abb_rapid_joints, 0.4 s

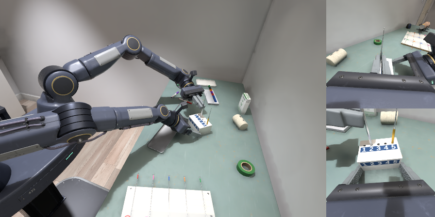R joints -47 105 18 25 99 -22 56, 556 435 817, 60 55 -58, 68 -74 0, 100. L joints 63 60 29 54 40 71 62, 575 494 912, 68 -69 -25, -71 -70 1, 4. Torso joints 508. Camera 607 -174 1355, -26 76 -59, 93 35 5
T_ROB_R: MoveAbsJ [-46.7,105.0,18.2,24.7,98.9,-22.3,56.1], vmax, fine, tool0;
T_ROB_R: g_MoveTo 99.8;
T_ROB_L: MoveAbsJ [63.2,60.0,28.6,54.1,39.8,71.4,62.4], vmax, fine, tool0;
T_ROB_L: g_MoveTo 4.3;
Set_torso [508.0];

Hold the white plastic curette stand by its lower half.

T_ROB_R: MoveAbsJ [-46.7,105.0,18.3,24.7,99.0,-22.3,55.9], vmax, fine, tool0;
T_ROB_R: g_MoveTo 91.0;
T_ROB_L: MoveAbsJ [63.2,60.8,28.5,53.7,39.7,71.3,62.0], vmax, fine, tool0;
T_ROB_L: g_MoveTo 0.0;
